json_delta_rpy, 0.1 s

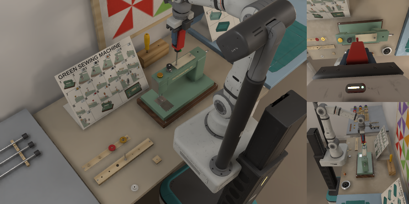R 401 -11 1180, -1 0 -100, 9 -100 0, 42. Base. Camera -357 694 2079, 49 -37 -79, -60 -80 0

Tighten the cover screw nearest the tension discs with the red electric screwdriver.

{"arm": {"position": {"x": -0.3, "y": 0.2, "z": 2.0}, "rotation": {"roll": 0.1, "pitch": -0.1, "yaw": 0.9}, "grip": 0.29}}
